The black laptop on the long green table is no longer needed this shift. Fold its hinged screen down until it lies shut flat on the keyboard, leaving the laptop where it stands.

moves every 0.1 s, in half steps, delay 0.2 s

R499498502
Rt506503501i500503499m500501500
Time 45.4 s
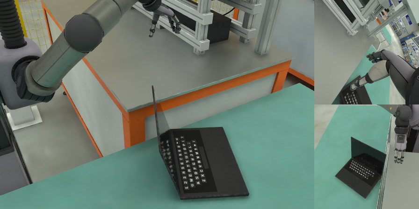C537 R507601494500600500587500549081t513490603i518589604m503590605r489590602e456569414

Rt531522501i501508497m500508499r500503499
Rt549548489i503521488m500521494r499511496
Rt543570472i504527481m500528489r497524487
Rt510575460i504523481m500525486r496526483
Rt489554469i502514486m500518486
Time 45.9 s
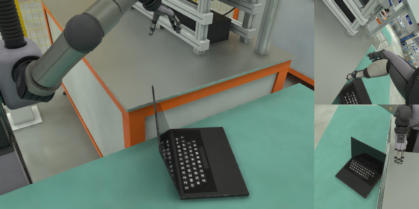C537 R507601494500600500587500549072t553519601i519602598m503604602r489597600e456569414

Rt483529483i501505494m501510491r498510491
Rt489511493m501506494
Rt492505498i500501499
R491502492i500501499
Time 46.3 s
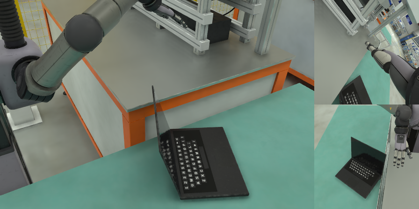C537 R507601494500600500587500549027t553584564i522619584m504627587r485621583e456569414

R484506479499502502500m500501500
R470514456497504503500i500501499
R457520434499506504500i500501499e486522430
R445528416498506506500e495546411
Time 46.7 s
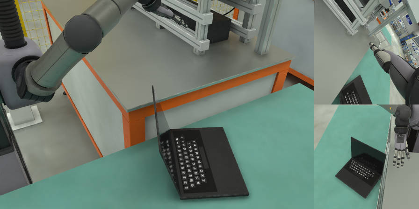C537 R506601492499600500588501548025t547587563i522619583m504629585r485622582e455570411

R442532405498508509500i500501499m500500499e504574403
R440534401497508510500i500501499m500501499e510592406
R441536400497510510500m499500500e509604413
R441536400495510509500m500499500e501606422
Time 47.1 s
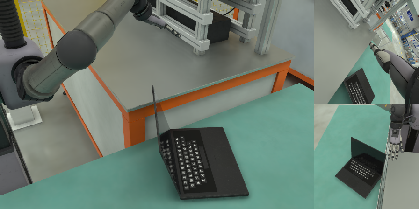C537 R497606477496600499589504545025t547587563i522620582m504629586r485622582e455580395

R442536398495510509500m500499500e489602427
R443538401495510509500m500500499e479600435
R443540401495512512500m500501500e473600440
R446544403494512513500
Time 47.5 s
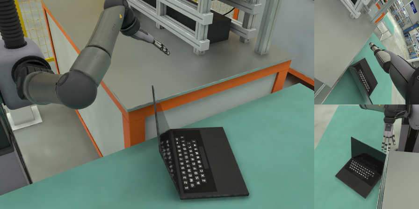C537 R487613460491600498591509540025t547587563i522621581m504628585r485622582e454598382

R449546403494514513500
R452550406494514513500m500499500
R453554407494514516500e448598466
R460558411493516518500e439590469
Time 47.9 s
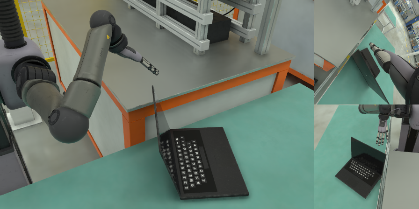C537 R477620443484599497593516532026t547587563i522621581m504629585r485622582e447616373

R467564416492518519500m500499500e430576471
R479568426492522519500m500499500e426554476
R491574443492524522500m500499500e430534477
R507568464493522520500m500504495e447506481
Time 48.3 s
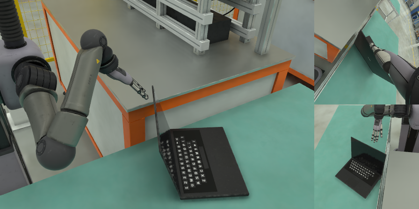C537 R470631428474597496594526522024t547587563i522621581m504626590r485622582e436630369

R516558485493518518500e471484488
R515538497495512512500e488482492
R510518503e497486497
hold
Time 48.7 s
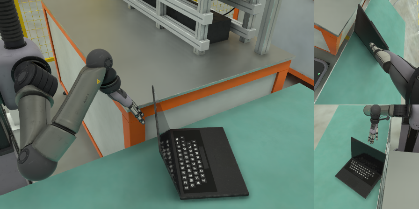C537 R471642421463593497592538509024t547587563i522621581m504626590r485622582e429630366

hold
Rm500499500
Rm500503496
Rm500503496
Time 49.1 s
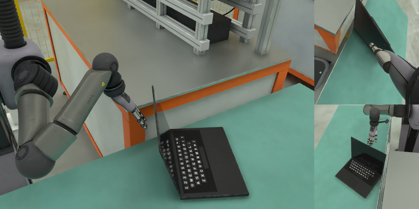C537 R472644421461592497592539508024t547587563i522621581m504626589r485622582e429629366

hold
R499498504
hold
hold
hold
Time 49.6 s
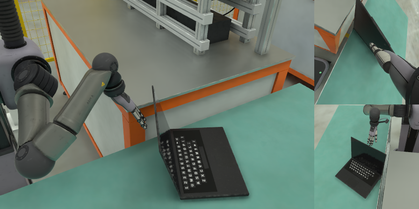C537 R472643422461592497592539508024t547587563i522621581m504626589r485622582e429629366

R502498501
R514494502
R530488502500500497500
R544484504
R553482503500498497500
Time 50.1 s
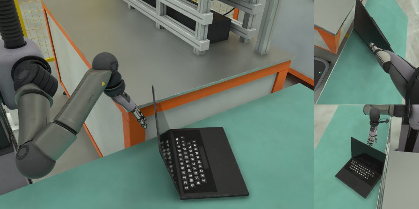C537 R473643422461592497592539508024t547587563i522621581m504626589r485622582e431628366

R557482504501498496500
R561482505500500494500
R574486508501500490500i500498502
R589492510500500487500m500504495r500501498
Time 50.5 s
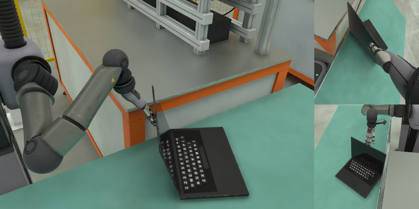C537 R482640422463593497592537509023t547587563i522620582m504626590r485621584e436624368

R602502511502500486500i500501498m500505494r500502497
R607514510500500484500m500505493
R609526511500502484500i500502498m500506492r500499500
R606536512500502484500m500506491
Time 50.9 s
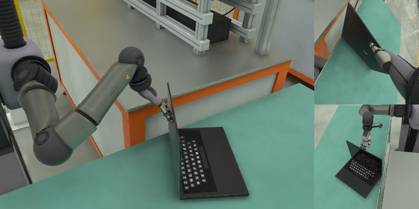C537 R497639423469595497595531509022t547587563i522619583m504624591r485620584e443620371

R602546511502502483500m499506491r500499500
R596556508502500483500m499505491r500504495
R590566509502500483500
R583574508500500484500m500501496
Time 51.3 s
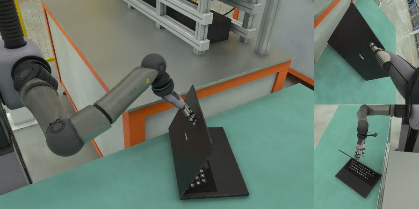C537 R516646424477597498597523508025t546587563i522621581m504627588r486617588e449617375

R574580508502500486500m500504493
R567588508502500486500m500502497
R559594505502502486500m500501499
R550598506502502486500r500499500
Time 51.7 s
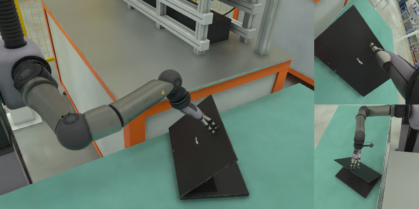C537 R530659426485599498599515508026t546587563i522621581m503631581r486619585e454616379

R540594505502502486500m500499502r500502497
R529588503500500487500m500499503
R519576503501500490500
R511562502502500491500m500498503
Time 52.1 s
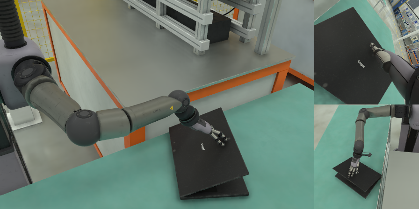C537 R540675426493600499599507507027t546587563i522621581m504631580r486618587e458617382

R506548502501500493500m500498503
R503540503m500498503
R502534501501500496500
R502528501
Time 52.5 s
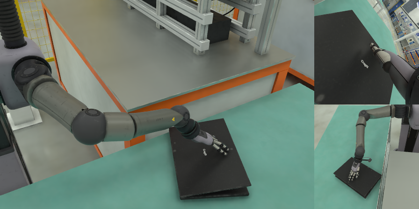C537 R542686427498600500600502508026t546587563i522621581m503630583r486619585e460618384

R500526500
R499522502m500499501
hold
hold
